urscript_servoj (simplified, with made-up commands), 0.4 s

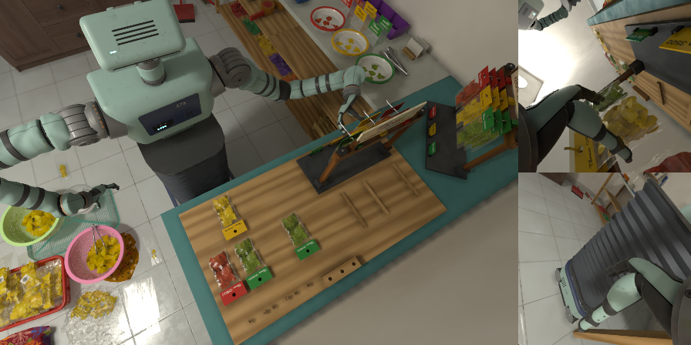R joints -20 99 -47 123 -75 35 38, 63 -378 696, 1 0 -100, -50 87 -1, 81, tips 13 -10 103, 18 89 104, 3 90 105. L joints 8 41 60 88 -111 115 0, 402 557 976, 98 -4 -20, 4 100 -2, 81, tips 13 13 102, 18 -89 104, 3 -92 104. Torso joints 203. Base. Camera 663 -43 1749, -33 24 -91, 51 86 4
right: servoj([-0.3457, 1.7317, -0.8191, 2.1504, -1.3080, 0.6111, 0.6652])
right: rq_move(0)
right: set_thumb([0.013, -0.010, 0.103])
right: set_index([0.018, 0.089, 0.104])
right: set_middle([0.003, 0.090, 0.105])
left: servoj([0.1316, 0.7092, 1.0463, 1.5382, -1.9293, 2.0135, -0.0062])
left: rq_move(0)
left: set_thumb([0.013, 0.013, 0.102])
left: set_index([0.018, -0.089, 0.104])
left: set_middle([0.003, -0.092, 0.104])
set_torso([0.203])
set_base([0.000, 0.000, 0.0000])

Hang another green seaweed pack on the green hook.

right: servoj([-0.3421, 1.7278, -0.8201, 2.1473, -1.3127, 0.6161, 0.6679])
left: servoj([0.0603, 0.6858, 1.1064, 1.5811, -1.9118, 2.0684, -0.0327])
left: set_thumb([0.013, 0.013, 0.103])
left: set_index([0.018, -0.092, 0.103])
left: set_middle([0.004, -0.092, 0.104])
set_base([0.000, 0.000, -0.0002])
